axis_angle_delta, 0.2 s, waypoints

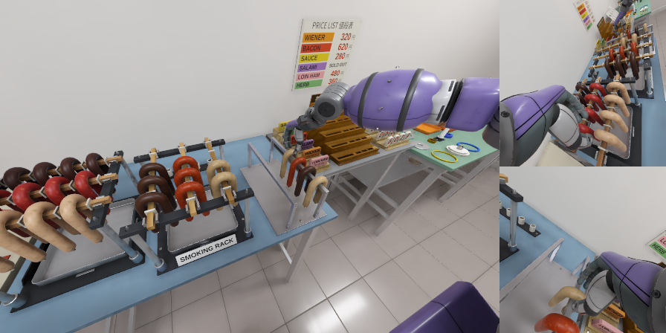R 583 -362 971, -2 0 -100, 100 0 -2, 30, tips 15 24 125, 24 69 125, 7 69 126, -10 40 66. L 507 404 1118, 0 0 -100, -71 71 0, 30, tips 15 -24 125, 24 -69 125, 6 -69 125, -10 -40 66. Base. Camera 169 -31 1311, 71 -28 -64, -37 -93 0

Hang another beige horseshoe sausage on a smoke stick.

right position: 0.0 0.0 -1.2; rotation: -0.16 0.07 -0.98 0.3; thumb: 0.0 0.0 0.0; index: 0.0 -0.1 0.0; middle: 0.0 -0.1 0.0; ring: 0.0 0.0 -0.1
left position: 0.0 0.0 0.0; rotation: -0.77 0.10 0.64 0.2; thumb: 0.0 0.1 0.0; index: 0.0 0.1 0.0; middle: 0.0 0.0 0.0; ring: 0.0 0.0 0.0
base: 0.0 0.0 0.0
